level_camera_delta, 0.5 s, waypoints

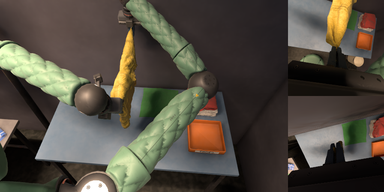R -70 613 922, 0 99 14, 100 1 -9, 4. L -117 615 441, 15 87 47, 99 -11 -12, 3. Base. Camera 1097, -1 77 63, 100 1 0

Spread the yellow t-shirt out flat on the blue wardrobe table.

R508502503500500500502 L509502497499500500503 B500500500
